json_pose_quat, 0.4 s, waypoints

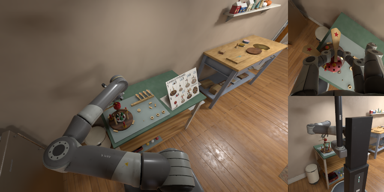R 653 153 272, 43 24 -87, 63 -77 10, 4, tips 0 -15 176, 30 102 174, 0 12 178, -30 95 177. Base. Camera 15 129 954, 64 -24 -73, -35 -94 0
{"arm": {"position": [0.653, 0.153, 0.272], "rotation": [0.039, -0.906, -0.338, -0.252], "gripper": 0.004, "thumb": [0.000, -0.015, 0.176], "index": [0.030, 0.102, 0.174], "middle": [0.000, 0.012, 0.178], "ring": [-0.030, 0.095, 0.177]}, "base": [0.000, 0.000, 0.000]}

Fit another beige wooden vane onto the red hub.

{"arm": {"position": [0.653, 0.157, 0.267], "rotation": [0.027, -0.905, -0.345, -0.246], "gripper": 0.000, "thumb": [0.000, -0.007, 0.172], "index": [0.030, 0.107, 0.170], "middle": [0.000, -0.001, 0.172], "ring": [-0.030, 0.094, 0.177]}}
